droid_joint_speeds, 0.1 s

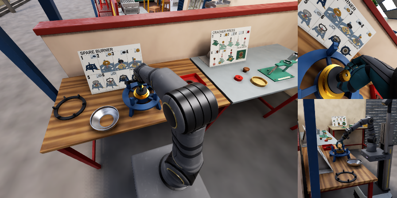R joints -33 8 -25 111 -17 29 32, 515 49 961, -2 0 -100, 98 -19 -2, 37, tips 12 14 105, 18 64 105, 4 64 105. Torso joints 489. Base. Camera 13 138 1456, 62 -17 -77, -27 -96 0

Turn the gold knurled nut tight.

[1.33, 0.12, 0.99, -0.18, 1.94, 0.37, -3.15, 0.54, 0.000, 0.000, 0.000, 0.000, 0.000, 0.000, 0.000, 0.000, 0.000, 0.000, 0.000, 0.000, 0.00]
